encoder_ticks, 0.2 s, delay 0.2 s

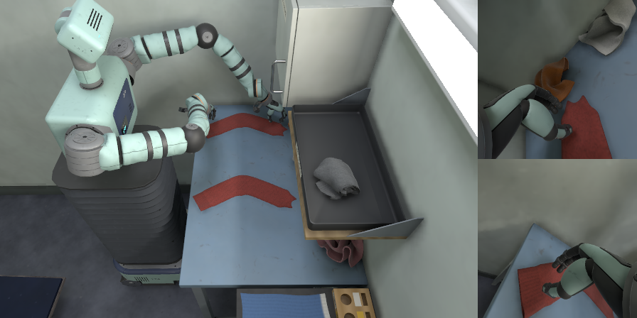R joints 86 -6 -92 75 64 -50 62, 328 270 64, 0 0 -100, 39 92 0, 31, tips 13 18 105, 18 61 105, 3 62 105. L joints 99 39 -142 70 66 -14 97, 633 274 53, -1 0 -100, -100 -2 1, 31, tips 12 -17 104, 18 -61 105, 3 -61 105. Torso joints 286. Base. Camera 485 -786 1072, -2 63 -77, 100 0 -2
3024,1983,1001,2896,2777,1476,2749,31,13,18,105,18,61,105,3,62,105,3170,2491,428,2840,2799,1886,3156,31,12,-17,104,18,-61,105,3,-61,105,286,0,0,2048

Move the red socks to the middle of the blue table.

3025,1972,1001,2880,2785,1478,2741,31,13,17,105,18,61,105,3,62,105,3167,2495,427,2836,2796,1895,3152,31,13,-17,104,18,-61,105,3,-61,105,286,0,-1,2048
